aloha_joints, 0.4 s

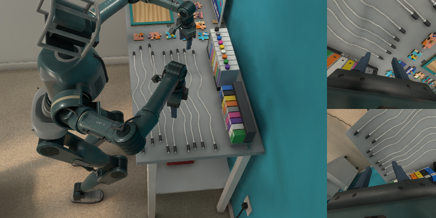R joints 125 44 -105 103 -68 96 -104, 433 -203 195, 5 -7 -100, 33 94 -5, 59. L joints 103 39 -94 82 95 -97 62, 538 237 122, 5 7 -100, -34 94 5, 61. Torso joints 262. Base. Camera 260 -1014 1348, 9 57 -81, 99 -11 3
[1.802, 0.685, -1.636, 1.426, 1.653, -1.691, 1.080, 0.55, 2.189, 0.765, -1.833, 1.803, -1.181, 1.678, -1.816, 0.54, 0.262, 0.000, 0.000, 0.000]

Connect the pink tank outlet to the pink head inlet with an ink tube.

[1.805, 0.610, -1.713, 1.313, 1.582, -1.670, 1.463, 0.19, 2.131, 0.670, -1.973, 1.600, -1.317, 1.605, -1.545, 0.19, 0.263, 0.000, 0.000, 0.000]
